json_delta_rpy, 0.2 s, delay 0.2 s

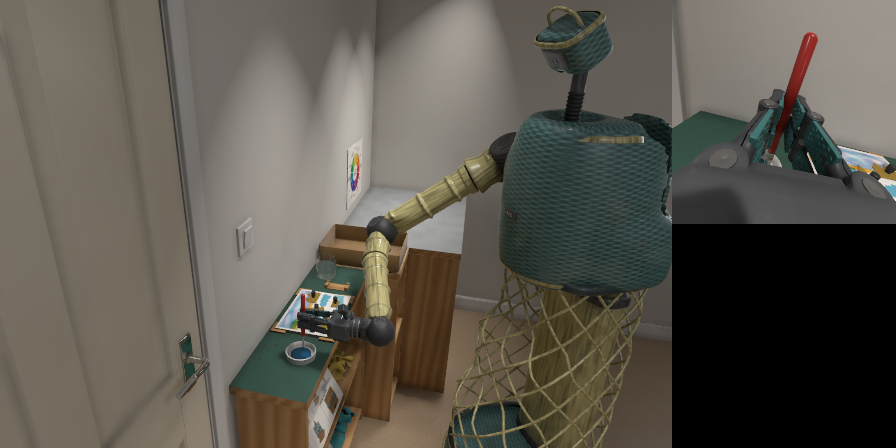R 825 -38 128, 87 -49 0, -49 -87 0, 12. Camera 1034 1161 944, -23 -89 -38, -97 24 1

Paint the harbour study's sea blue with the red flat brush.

{"arm": {"position": {"x": 0.0, "y": -0.2, "z": 0.0}, "grip": 0.00}}
